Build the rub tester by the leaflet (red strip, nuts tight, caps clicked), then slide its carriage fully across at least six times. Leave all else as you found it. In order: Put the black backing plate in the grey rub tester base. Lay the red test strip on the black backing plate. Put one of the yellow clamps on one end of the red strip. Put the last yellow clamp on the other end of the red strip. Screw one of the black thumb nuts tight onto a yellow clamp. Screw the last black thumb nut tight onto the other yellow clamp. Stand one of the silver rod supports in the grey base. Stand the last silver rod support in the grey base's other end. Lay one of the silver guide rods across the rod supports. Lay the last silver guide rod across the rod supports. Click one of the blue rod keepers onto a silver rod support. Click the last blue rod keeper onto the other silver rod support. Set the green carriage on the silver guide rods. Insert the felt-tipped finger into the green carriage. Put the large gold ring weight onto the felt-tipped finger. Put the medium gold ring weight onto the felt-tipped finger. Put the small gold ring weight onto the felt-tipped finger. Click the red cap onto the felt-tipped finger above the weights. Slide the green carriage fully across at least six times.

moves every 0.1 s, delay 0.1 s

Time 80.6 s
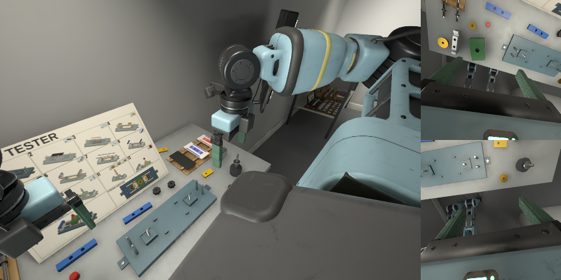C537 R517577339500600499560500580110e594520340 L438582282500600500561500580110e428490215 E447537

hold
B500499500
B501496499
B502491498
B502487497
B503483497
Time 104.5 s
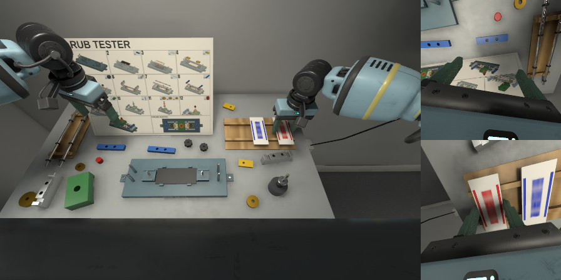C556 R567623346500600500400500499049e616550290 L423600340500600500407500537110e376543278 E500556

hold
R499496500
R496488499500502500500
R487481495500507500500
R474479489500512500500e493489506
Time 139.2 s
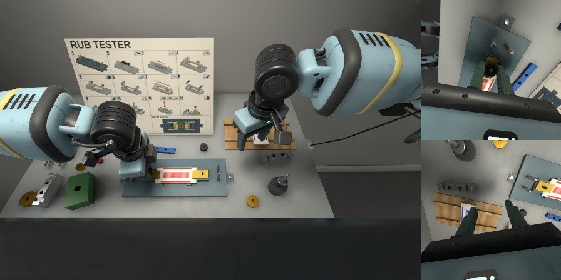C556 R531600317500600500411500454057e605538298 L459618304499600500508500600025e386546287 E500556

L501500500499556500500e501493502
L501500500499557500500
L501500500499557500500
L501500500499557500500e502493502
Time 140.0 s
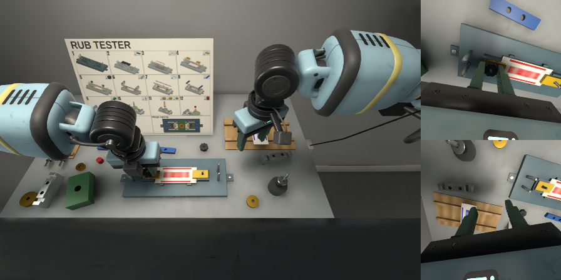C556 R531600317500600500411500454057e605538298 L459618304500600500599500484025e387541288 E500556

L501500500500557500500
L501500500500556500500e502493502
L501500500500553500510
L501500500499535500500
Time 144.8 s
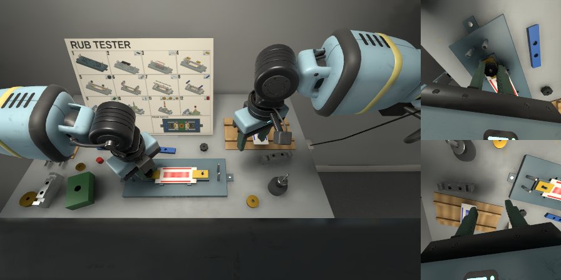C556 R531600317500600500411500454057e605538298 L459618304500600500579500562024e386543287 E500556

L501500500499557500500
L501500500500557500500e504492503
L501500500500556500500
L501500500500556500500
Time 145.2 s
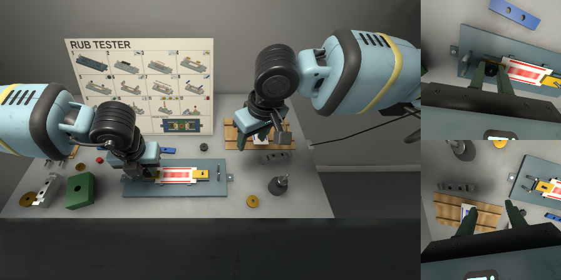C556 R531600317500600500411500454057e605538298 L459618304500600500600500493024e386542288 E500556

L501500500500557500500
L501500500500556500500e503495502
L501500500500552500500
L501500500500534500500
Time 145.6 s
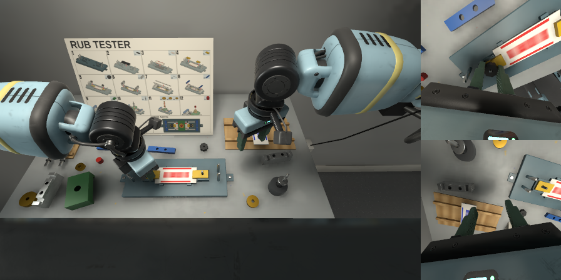C556 R531600317500600500411500454057e605538298 L459618304500600500563500422024e387540288 E500556

hold
L501500500500502500500
hold
L501500500500500500510
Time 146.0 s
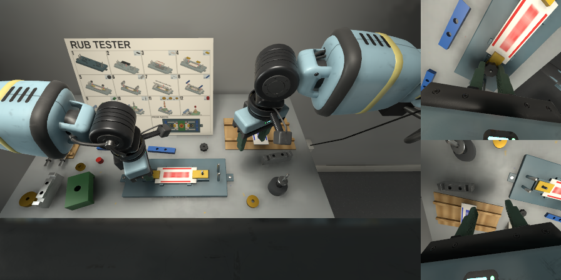C556 R531600317500600500411500454057e605538298 L459618304500600500536500407024e387539289 E500556

hold
L500500500500497500500
L500500500500478500500
L500500500500457500500e500502500
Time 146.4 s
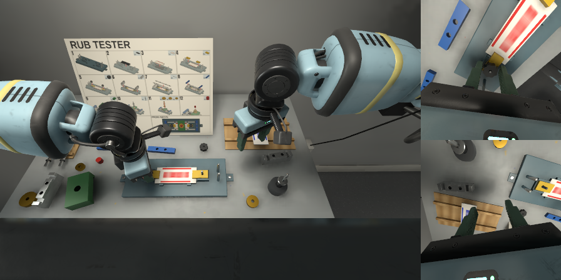C556 R531600317500600500411500454057e605538298 L459618304500600500541500409034e387540289 E500556

L500500500500446500500
L500500500500443500500
L499500500500443500500e497504498
L499500500500443500500
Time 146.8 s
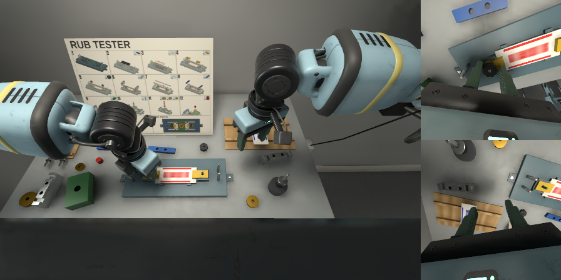C556 R531600317500600500411500454057e605538298 L460618304500600500589500455034e387541288 E500556

L500500500500444500500
L501501500500444500500e499505499
L500500500500444500500
L500500500501444500500
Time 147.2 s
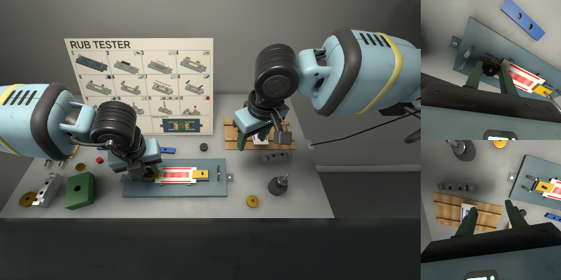C556 R531600317500600500411500454057e605538298 L459618304500600500594500535034e386543288 E500556

L500501500500444500500e499505499
L500500500500443500500
L500499500500443500500
L500500499500444500500
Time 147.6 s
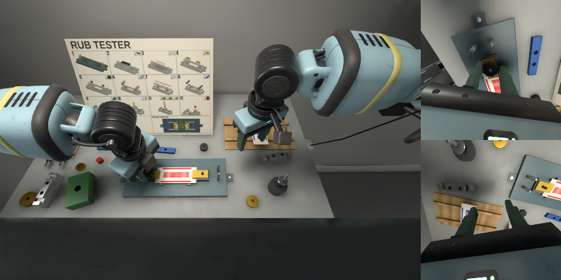C556 R531600317500600500411500454057e605538298 L459618304500600500527500596034e386546287 E500556

L500500500500443500500e499504499
L500500500501443501500
L500500500501444501500
L500500500500444500500e499506498
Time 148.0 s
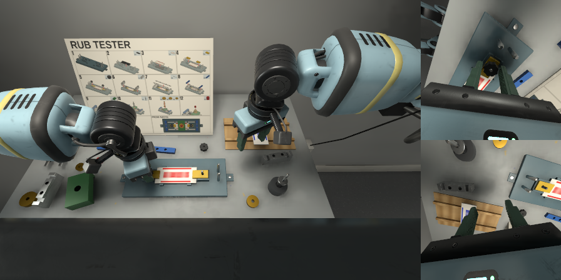C556 R531600317500600500411500454057e605538298 L459618304500600500456500590034e386548287 E500556

L499500500500444500500
L500500500501444500500
L500501500501444500500e499505499
L500500500500444500500
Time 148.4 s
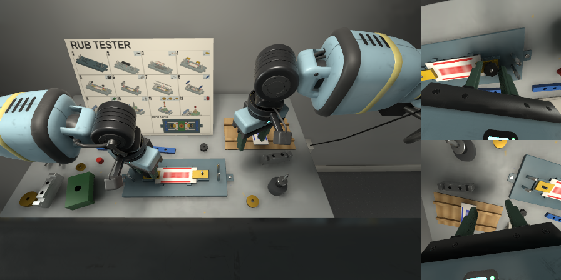C556 R531600317500600500411500454057e605538298 L460618304500600500402500518034e385551286 E500556

L500500500500444500500
L500500500500447500466
L500500500500466500500e501501500
L500500500500486500500
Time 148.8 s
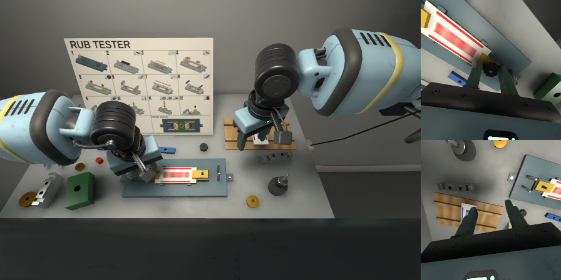C556 R531600317500600500411500454057e605538298 L459618304500600500414500450028e385554285 E500556

hold
hold
hold
L500500500500523500500
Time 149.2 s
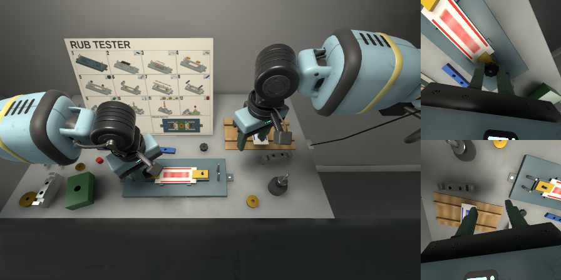C556 R531600317500600500411500454057e605538298 L459618304500600500421500439025e385553285 E500556

L500500500500546500500
L500500500500556500500
L501500500500556500500e501492503
L501500500500556500500
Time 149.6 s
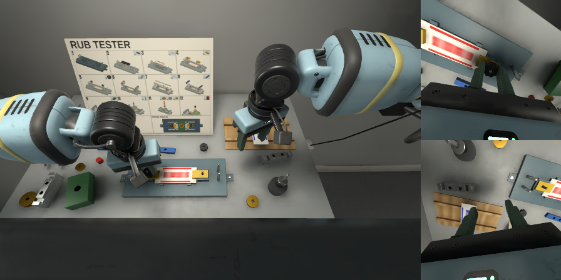C556 R531600317500600500411500454057e605538298 L459618304500600500400500498025e385551286 E500556

L501500500500557500500
L501500500499557500500e501493502
L501500500499556500500
L501500500500556500500
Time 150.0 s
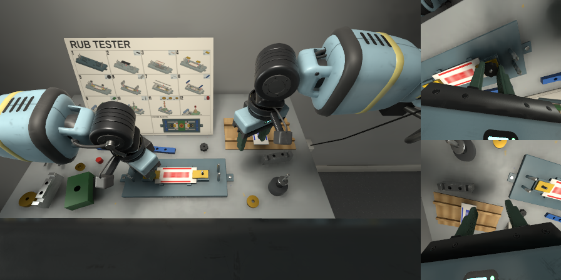C556 R531599317500600500411500454057e605538298 L459618304500600500424500565025e385549286 E500556

L501500500500557500500e501493502
L501500500500556500500
L501500500499556500500
L501500500499557500500
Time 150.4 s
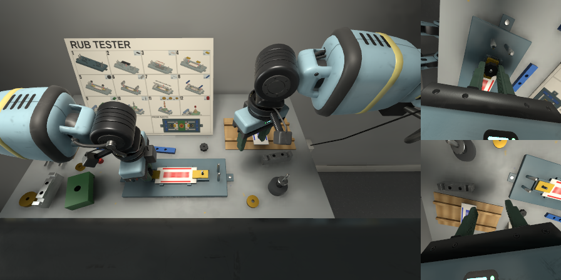C556 R531600317500600500411500454057e605538298 L459618304499600500507500600025e386546287 E500556

L501500500499557499500e502491502
L501500500499557499500
L501500500499556500500
L501500500500557500500
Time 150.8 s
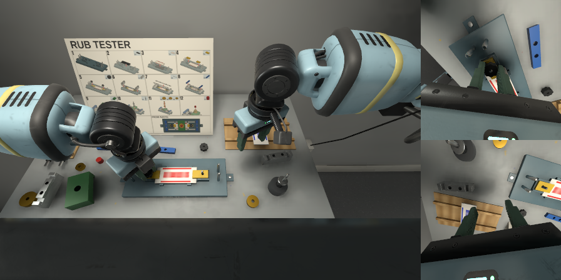C556 R531600317500600500411500454057e605538298 L459618304500600500579500562025e386543288 E500556

L501500500499557500500
L501500500499556500500e504493503
L501500500500556500500
L501500500500557500500
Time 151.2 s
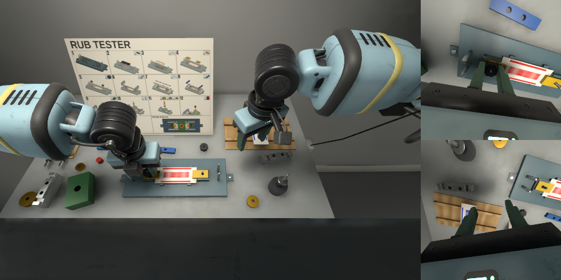C556 R531600317500600500411500454057e605538298 L459618304500600500599500484024e387541288 E500556

L501500500500558500500e502494502
L501500500500558500500
L501500500500555500500
L501500500500536500500
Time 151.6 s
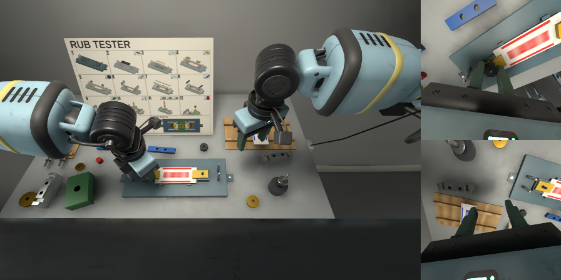C556 R531600317500600500411500454057e605538298 L459618304500600500556500417027e387539289 E500556

hold
hold
hold
L500500500500501500510
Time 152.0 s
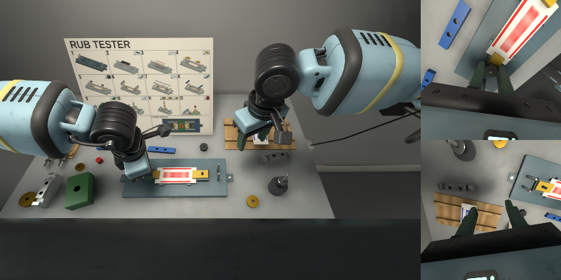C556 R531599317500600500411500454057e605538298 L459618304500600500538500407026e388539289 E500556

L500500499500501500509
hold
L500500500
L500500501500489500500
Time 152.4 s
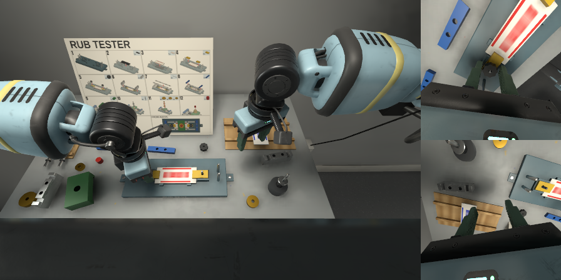C556 R531599317500600500411500454057e605538298 L459618304500600500537500407035e387539289 E500556

L500500501500468500500e500500500
L500500500500453500500
L500499500500449500500
L499500500500448500500e497504498
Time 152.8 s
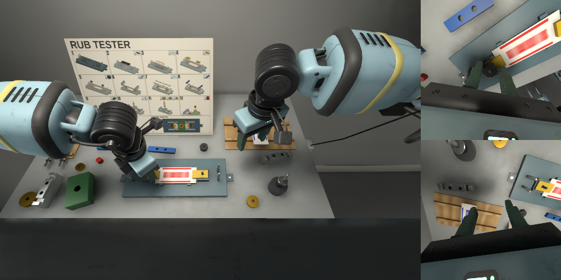C556 R531600317500600500411500454057e605538298 L460618304500600500576500435035e387540289 E500556

L499500500500448500500
L500500500500459500466
L500500500500478500500
hold
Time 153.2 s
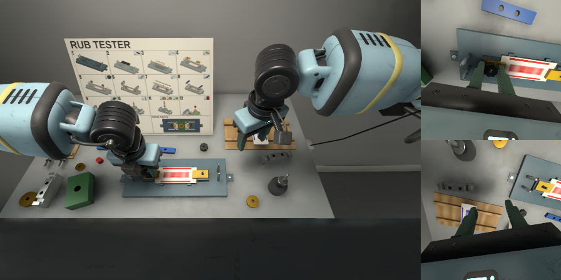C556 R531600317500600500411500454057e605538298 L459618304500600500600500495026e387542288 E500556

L501500499
hold
hold
L501500499500500500500
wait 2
L501500499500522500500
L501500499500543500500e502494502
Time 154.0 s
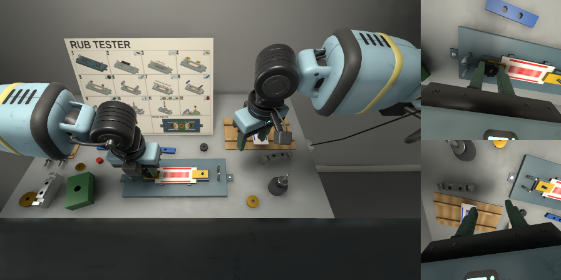C556 R531600317500600500411500454057e605538298 L459618304500600500599500487026e387542288 E500556

L501500500500553500500
L501500501500555500500
L501500500500555500500e501494501
L501500500500551500500
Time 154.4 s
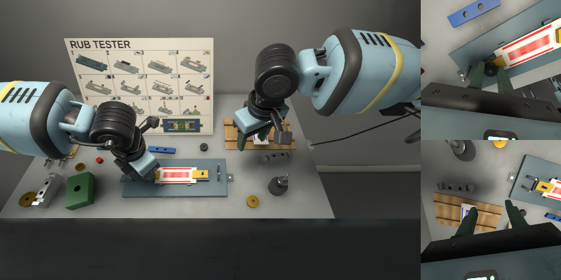C556 R531600317500600500411500454057e605538298 L459618304500600500562500422027e387539288 E500556

L501500500500533500500
hold
hold
hold
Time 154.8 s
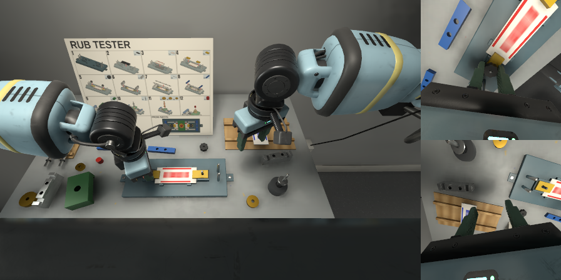C556 R531600317500600500411500454057e605538298 L460618304500600500538500407026e387539289 E500556

L500500499500501500510
hold
hold
hold
R496502501500499500500 L500495501
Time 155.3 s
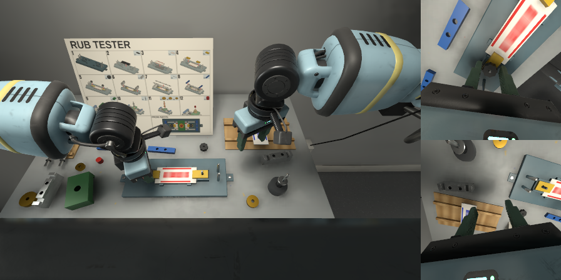C556 R531600317500600500411500454057e605538298 L460618304500600500537500407036e387539289 E500556

R488504504500496500500 L500486501
R476508508500492500482 L494478500500496500500
R465513513500488500500 L484472499500489500500
R459517515500484500500 L472474498500485500497e477486476
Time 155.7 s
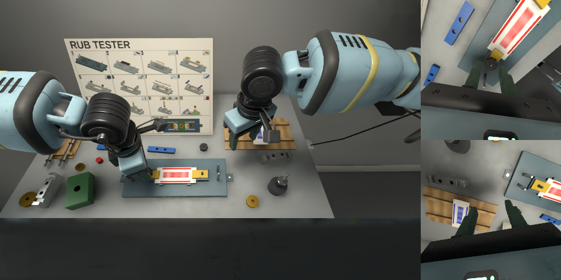C556 R521603320500600500417500445042e596541302 L456610304500600500544500410036e383535285 E500556

R459518516500483500500 L463482497500483500500e471490468
R460518516500483500500 L459490495499481500500
R460519516501483500500 L459496495499481500500
R466519513501485500500 L459501494500481500500
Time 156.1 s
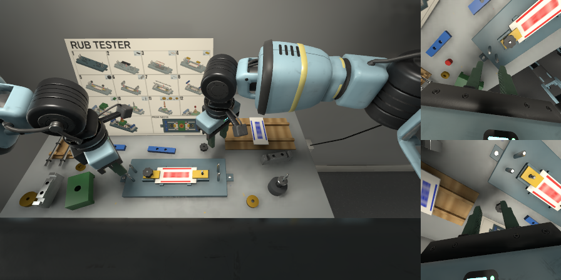C556 R504611327500600500434500425039e577546306 L440605302500600500566499425033e371533270 E500556

R478518508500490500500 L460504494500481501500
R490514504500494500500 L462505493500481501500
L462505493500481501500
L462505493500481500500
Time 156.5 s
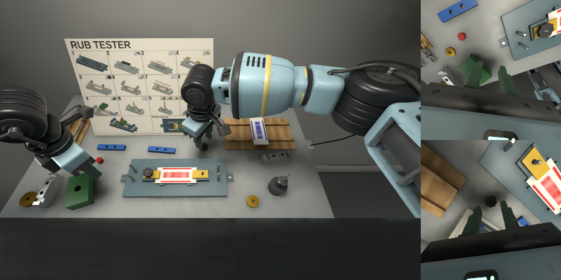C556 R498617329500600499442500419039e570549307 L423606299500600500584500446033e362537254 E500556

R500500500 L461505493500481500500
L460504493500482500500
L459504493500481501500
L458506493500481501500
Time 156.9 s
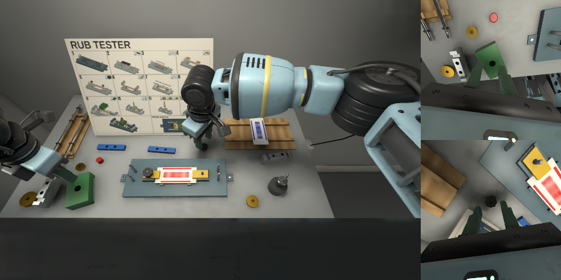C556 R498617330500600500442500419039e570550307 L408608297500600500595500468033e359540241 E500556

L457509493500482500500
L462513494500484500500
L475516496500488500500
L487514498500492501500
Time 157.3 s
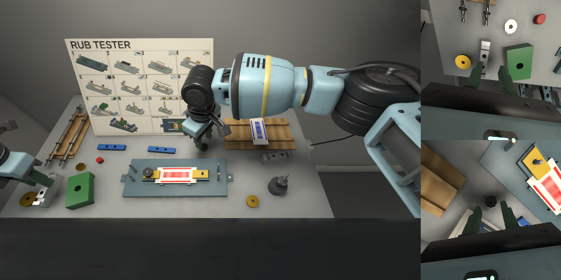C556 R498617330500600500442500419039e570550307 L391614294501600500600499495033e357542227 E500556

L495506500
L499501500
L500500500
hold
R500503500
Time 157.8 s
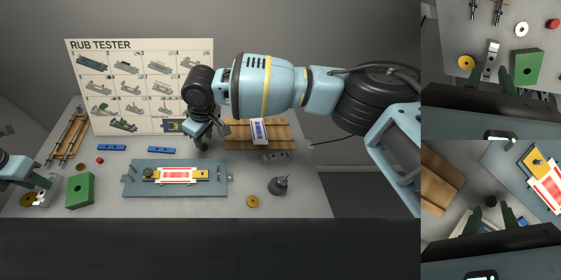C556 R498617330500600500442500419039e570549307 L390615294500600500600500498033e357543226 E500556

R500509500501499500500e499501500
R500516500
R500519500500499500500
R500518500
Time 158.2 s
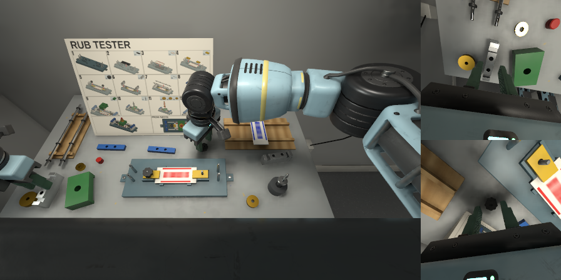C556 R498623330500600500443500418039e570552306 L390615294500600500600500498033e357543226 E500556

R500513500
R500507500
hold
hold
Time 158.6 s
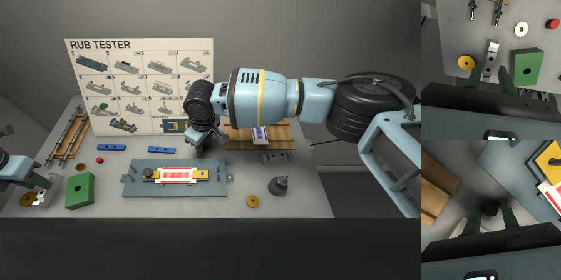C556 R498626330500600500443500418039e569554306 L390615294500600500600500498033e357543226 E500556

R500500500500500500461
hold
hold
hold
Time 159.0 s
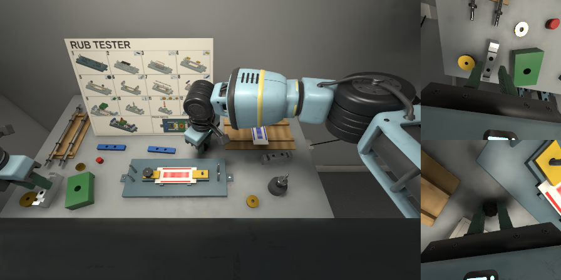C556 R498626330500600500443500418025e569554306 L390615294500600500600500498033e357543226 E500556

R500499500
R499493499500499500500
R499485497500497500500
R500479487500494500500
R501476476500491500500
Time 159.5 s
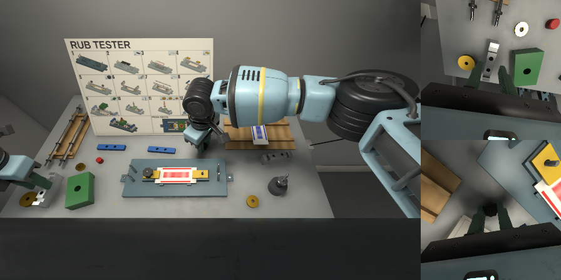C556 R498622328500600500445500416025e570551306 L390615294500600500600500498033e357543226 E500556

R501475468500488500500e511483501
R501476463500486500500e509483501
R499480460499485500500e505487501
R497485462499487500500
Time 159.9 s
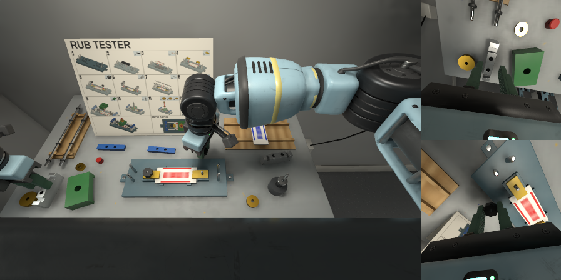C556 R498612314500600501462501408025e574545307 L390615294500600500600500498033e357543226 E500556

R497495472499491500500
R498504483500494500500
R500506492
R500502497500499500500
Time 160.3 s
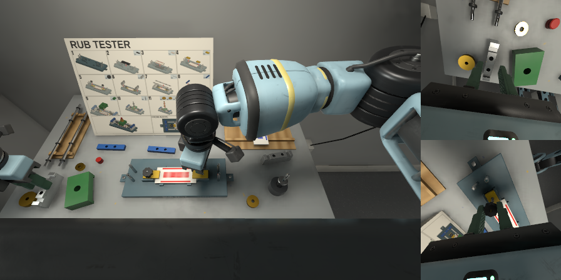C556 R497610304500600500473500404025e574544307 L390615294500600500600500498033e357543226 E500556

hold
hold
R501503501
R502505501
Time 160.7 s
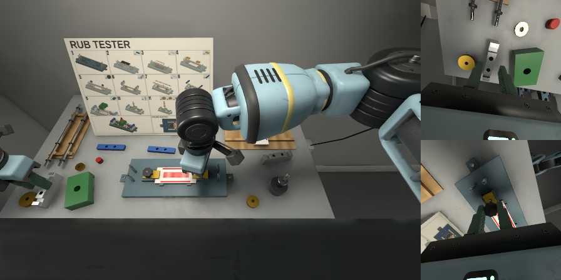C556 R497611303500600500474500403025e574545307 L390615294500600500600500498033e357542226 E500556

R502506500
R500507500
R500509500
R500510500
